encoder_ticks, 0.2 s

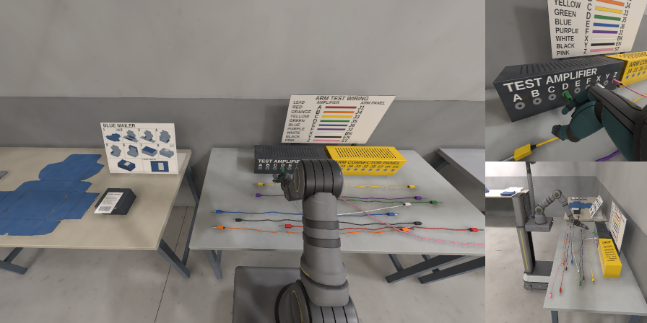R joints -2 44 -7 112 -10 -32 70, 596 -2 79, 49 51 -71, 72 -69 0, 14, tips 12 21 105, 13 58 105, 5 37 62. Torso joints 585. Base. Camera 22 161 761, 71 2 -70, 3 -100 0
2026,2548,1963,3324,1935,1681,2844,14,12,21,105,13,58,105,5,37,62,585,0,0,2048

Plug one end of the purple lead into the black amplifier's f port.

2124,2557,2013,3324,1649,1634,2923,14,12,21,104,13,58,105,5,36,62,584,0,0,2048
